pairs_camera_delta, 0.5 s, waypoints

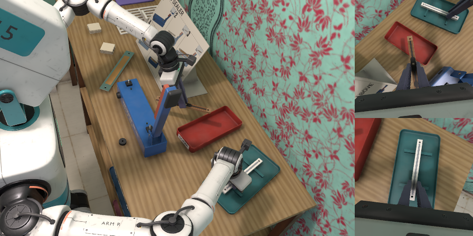R 190 223 1148, 19 42 89, 67 61 -43, 17. L 21 -57 1222, 26 69 68, -23 73 -64, 17. Base. Camera 1028, 10 -64 -76

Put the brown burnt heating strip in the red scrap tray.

R: position x=+0 y=+0 z=+0 rotation rx=+0.1 ry=+0.0 rz=+0.0 grip=-17 | L: position x=+98 y=+30 z=+11 rotation rx=+3.7 ry=-20.0 rz=-24.5 grip=-16 | base forward=+0 left=+0 turn_left=+0.0
